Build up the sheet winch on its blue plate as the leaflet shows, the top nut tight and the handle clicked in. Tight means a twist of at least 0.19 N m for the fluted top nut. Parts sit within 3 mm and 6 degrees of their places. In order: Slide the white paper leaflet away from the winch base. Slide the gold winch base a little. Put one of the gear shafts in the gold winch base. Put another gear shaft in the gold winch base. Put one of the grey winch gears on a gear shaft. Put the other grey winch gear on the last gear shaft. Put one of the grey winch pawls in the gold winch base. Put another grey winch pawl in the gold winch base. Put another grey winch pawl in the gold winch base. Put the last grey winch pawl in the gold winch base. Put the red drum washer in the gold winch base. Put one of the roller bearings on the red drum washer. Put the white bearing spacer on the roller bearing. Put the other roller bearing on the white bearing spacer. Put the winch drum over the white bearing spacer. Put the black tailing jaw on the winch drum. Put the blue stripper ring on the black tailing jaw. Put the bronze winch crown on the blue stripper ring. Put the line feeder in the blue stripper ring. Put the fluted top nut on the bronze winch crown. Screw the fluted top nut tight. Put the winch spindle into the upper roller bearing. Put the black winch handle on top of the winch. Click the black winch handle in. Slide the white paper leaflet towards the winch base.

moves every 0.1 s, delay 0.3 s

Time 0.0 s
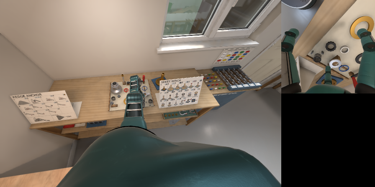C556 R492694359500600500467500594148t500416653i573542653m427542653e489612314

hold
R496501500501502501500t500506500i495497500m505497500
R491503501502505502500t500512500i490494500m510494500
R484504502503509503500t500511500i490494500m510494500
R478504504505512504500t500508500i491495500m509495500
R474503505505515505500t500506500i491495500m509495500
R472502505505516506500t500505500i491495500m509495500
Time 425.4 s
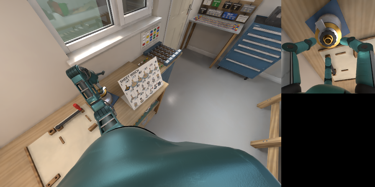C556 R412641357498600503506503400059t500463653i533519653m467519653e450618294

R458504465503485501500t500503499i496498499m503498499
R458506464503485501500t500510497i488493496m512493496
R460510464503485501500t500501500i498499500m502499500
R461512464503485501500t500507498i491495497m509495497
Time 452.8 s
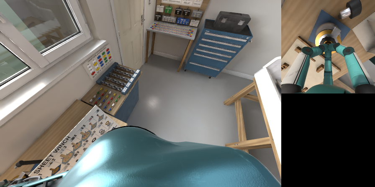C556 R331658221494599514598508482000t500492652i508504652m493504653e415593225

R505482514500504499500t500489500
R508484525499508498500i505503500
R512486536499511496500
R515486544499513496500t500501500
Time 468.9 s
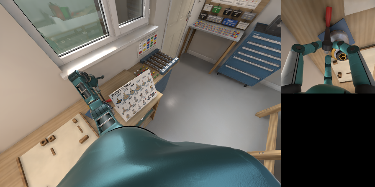C556 R408654362500600500497500400035t500475653i517510654m471517653e449615296

R500492500
hold
R500499500500500499500
hold
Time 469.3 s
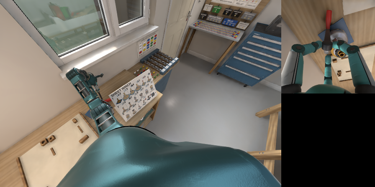C556 R408649362500600500497500400035t500475653i516510654m471517653e448613297

hold
R500489500
R501479500
R500471500
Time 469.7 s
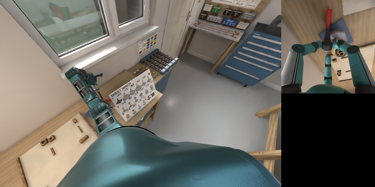C556 R408649362500600500497500400035t500475653i516510654m471517653e448613297

R501470499
R500467499
R500468500
R500468500
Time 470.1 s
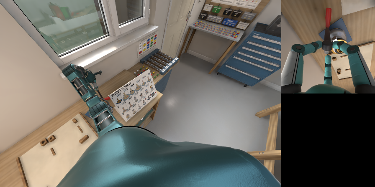C556 R408641362500600500497500400035t500475653i517510654m471517653e446609299

R500468500
R501468500
R500468500
R500468499
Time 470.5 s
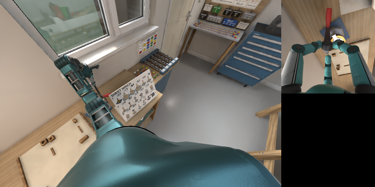C556 R408628362500600500497500400035t500475653i517510654m471517653e444603302

R499469498
R497471493500498500500
R493475487500497500500
R489483480500495500500
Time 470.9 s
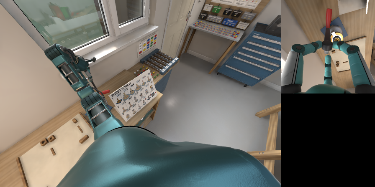C556 R408615362500600500497500400035t500475653i517510654m471517653e441596305

R485492474500494500500
R483498470500493500500
R482499468500493500500
R482499468500493499500
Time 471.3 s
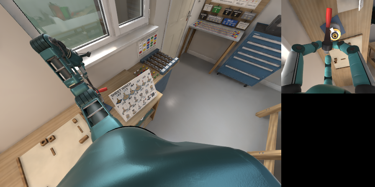C556 R405606356500600500502500400035t500475653i517510654m471517653e437594302

R482499468500492499500
R483500469500492500500
R483500469499493500500
R482500469499493500500
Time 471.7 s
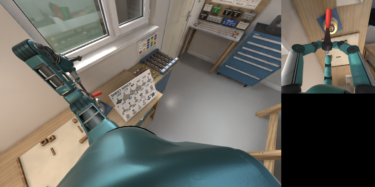C556 R397606343500600501512501401035t500475653i517510654m471517653e433597295

R482499469500493500500
R483500469500492500500
R483501469500492500500
R483502470500492500500
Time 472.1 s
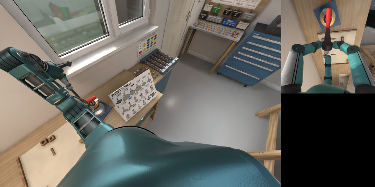C556 R390606330500600500523500403035t500475653i517510654m471517653e428599288

R483504471500491500500
R484506471499490500500
R484508472499489500500
R485510474500488500500
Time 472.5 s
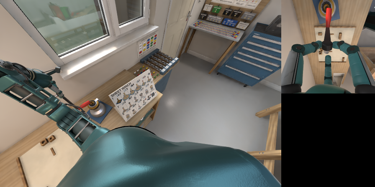C556 R382607318500600501534501406035t500475653i517510654m471517653e425600280

R486511475500488500500
R487511476500489501500
R487512477500489501500
R487512477500488500500
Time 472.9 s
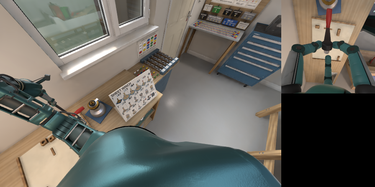C556 R376611307500600500548500413035t500475653i517510654m471517653e424604274

R487512476500488500500
R487511476500489500500
R487511476500489500500
R487512477500488500500
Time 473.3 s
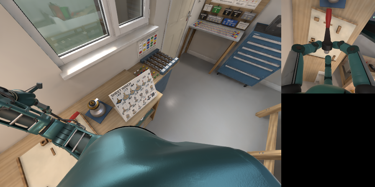C556 R370616297500600500562500422035t500475653i517510654m471517653e423607268

R487513477500488501500
R488514478500489501500
R489516480500489500500
R491519483500490500500
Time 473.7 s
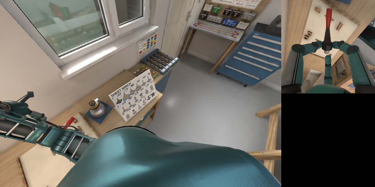C556 R365621287500600500574500433035t500475653i517510654m471517653e424609263

R493520487500492500500
R495521491500493500500
R497522494500494500500
R498523497500495501500
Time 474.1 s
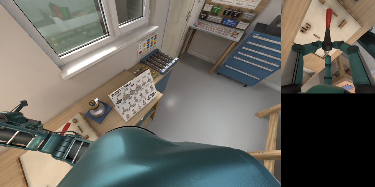C556 R360628279500600500583500445035t500475653i517510654m471517653e425613259

R499524499500496501500
R500523500500497501500
R501523500500497500500
R501521500500497500500
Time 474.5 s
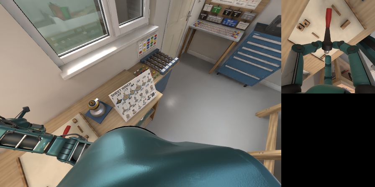C556 R359638277500600500588500452035t500475653i517510654m471517653e429617258

R500518500500497500500
R500511500
hold
hold
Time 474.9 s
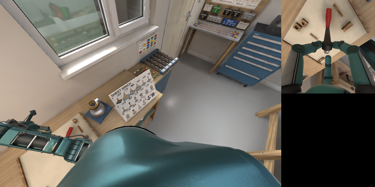C556 R359647277500600500590500456035t500475653i517510654m471517653e432621258

hold
R500502498
R500505496
R500507493
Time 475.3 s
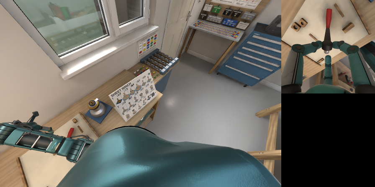C556 R359649277500600500590500457035t500475653i517510654m471517653e432622258

R500505490
R501504487
R501503485
R501503484
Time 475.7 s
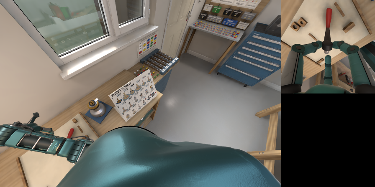C556 R359651275500600500590500457035t500475653i517510654m471517653e433623256

R500502483
R500502484
R500502484
R500502484
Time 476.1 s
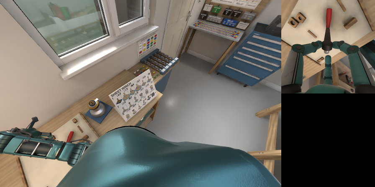C556 R359653269500600500590500457035t500475653i517510654m471517653e434624253

R500503483
R501504483
R501505482
R501508480
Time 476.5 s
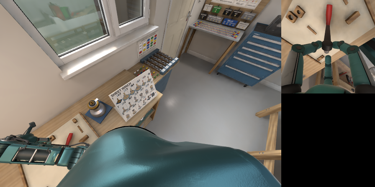C556 R359654262500600500590500457035t500475653i517510654m471517653e434625249

R500510477
R500512476
R500512476
R501514477
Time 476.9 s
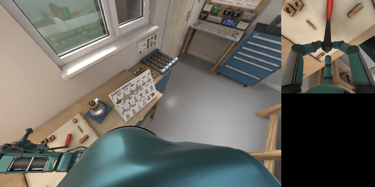C556 R358656255499600500590501457035t500476653i516509654m471517653e435626245

R501515478
R500513478
R500514479
R501516479
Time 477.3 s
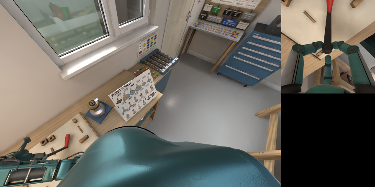C556 R359660245500600500590500457030t500479652i513508653m471517653e436626240

R500517480
R500518481
R500518482
R500519483
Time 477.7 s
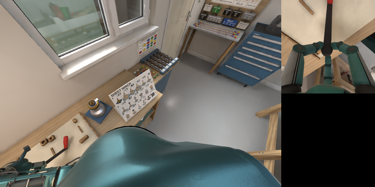C556 R359666236500600500590500457030t500479652i513508652m471517653e437627237

R500519483
R500520484
R500521485
R500522487
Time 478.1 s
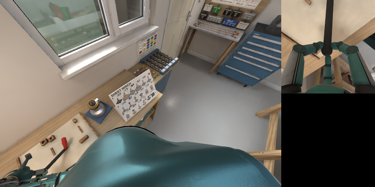C556 R359674228500600500590500457030t500479652i513508652m471517653e438627233

R500522488
R500522489
R500520490
R500517492
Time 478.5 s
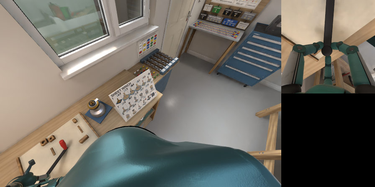C556 R359683222500600500590500457030t500479652i513508652m471517653e438627231

R500513495
R500511497
R500510497
R500509497
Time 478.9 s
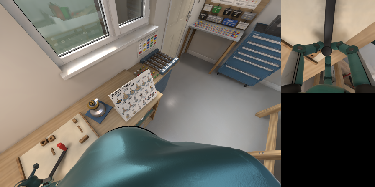C556 R359691219500600500590500457030t500479652i513508652m471517653e437626229

R500507498
R500506499
R500506499
R500506499
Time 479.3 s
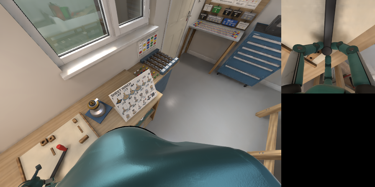C556 R358695217500600500590500457030t500479652i513508652m471517653e437625228

R500505499
R500503499
hold
hold
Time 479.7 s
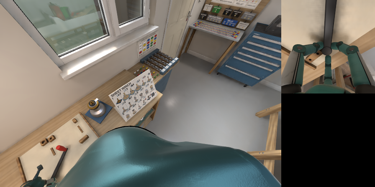C556 R358698217500600500590500457030t500479652i513508652m471517653e436624228

Rt500498501i501500500
Rt500499500
hold
Rt500500499m499501500
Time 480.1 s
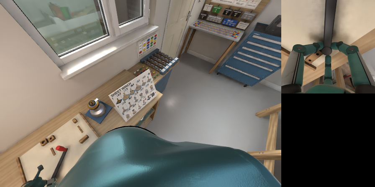C556 R358698217500600500590500457032t500478652i514508653m471517653e436624227

Rt500499500i501501500m498501500
Rt500498500i502501500m497502500
Rt500494500i506504500m495503500
R500498500t500491500i513508499m494503499
R501492501500501500500i512507500m497502500
R502486502499504500500m501500500
